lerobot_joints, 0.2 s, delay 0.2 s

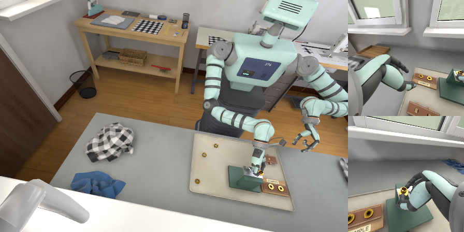R joints 54 8 -38 84 25 -97 134, 614 25 884, 38 45 -81, 77 -64 0, 11, tips 15 22 91, 14 54 92, 5 37 55. L joints 42 64 -38 138 55 -103 158, 485 193 962, 44 -48 -76, -74 -67 0, 18, tips 12 -18 105, 13 -60 106, 5 -37 62. Torso joints 226. Base. Camera 947 -378 1558, -65 -4 -76, -16 98 9
{"right_j1.pos": 54.0, "right_j2.pos": 7.9, "right_j3.pos": -37.9, "right_j4.pos": 83.8, "right_j5.pos": 25.1, "right_j6.pos": -97.2, "right_j7.pos": 133.7, "right_grip.pos": 13, "right_thumb_x.pos": 14.6, "right_thumb_y.pos": 22.5, "right_thumb_z.pos": 91.0, "right_index_x.pos": 14.5, "right_index_y.pos": 54.3, "right_index_z.pos": 92.0, "right_middle_x.pos": 5.2, "right_middle_y.pos": 37.2, "right_middle_z.pos": 54.8, "left_j1.pos": 42.1, "left_j2.pos": 63.9, "left_j3.pos": -38.1, "left_j4.pos": 137.8, "left_j5.pos": 55.3, "left_j6.pos": -102.5, "left_j7.pos": 157.8, "left_grip.pos": 22, "left_thumb_x.pos": 12.2, "left_thumb_y.pos": -17.8, "left_thumb_z.pos": 104.7, "left_index_x.pos": 13.0, "left_index_y.pos": -60.0, "left_index_z.pos": 105.6, "left_middle_x.pos": 5.0, "left_middle_y.pos": -36.8, "left_middle_z.pos": 62.5, "t1.pos": 226.3, "forward.pos": 0.0, "left.pos": 0.0, "turn_left.pos": 0.0}

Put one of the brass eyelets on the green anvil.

{"right_j1.pos": 54.9, "right_j2.pos": 8.1, "right_j3.pos": -37.0, "right_j4.pos": 83.0, "right_j5.pos": 30.5, "right_j6.pos": -100.5, "right_j7.pos": 133.6, "right_grip.pos": 9, "right_thumb_x.pos": 14.6, "right_thumb_y.pos": 24.5, "right_thumb_z.pos": 90.0, "right_index_x.pos": 14.7, "right_index_y.pos": 51.2, "right_index_z.pos": 90.9, "right_middle_x.pos": 5.2, "right_middle_y.pos": 36.9, "right_middle_z.pos": 56.4, "left_j1.pos": 42.1, "left_j2.pos": 63.9, "left_j3.pos": -38.2, "left_j4.pos": 137.7, "left_j5.pos": 55.2, "left_j6.pos": -102.5, "left_j7.pos": 157.8, "left_grip.pos": 22, "left_thumb_x.pos": 12.2, "left_thumb_y.pos": -18.3, "left_thumb_z.pos": 104.1, "left_index_x.pos": 12.9, "left_index_y.pos": -60.3, "left_index_z.pos": 105.6, "left_middle_x.pos": 4.7, "left_middle_y.pos": -36.8, "left_middle_z.pos": 62.0, "t1.pos": 226.6, "forward.pos": 0.0, "left.pos": 0.1, "turn_left.pos": 0.0}
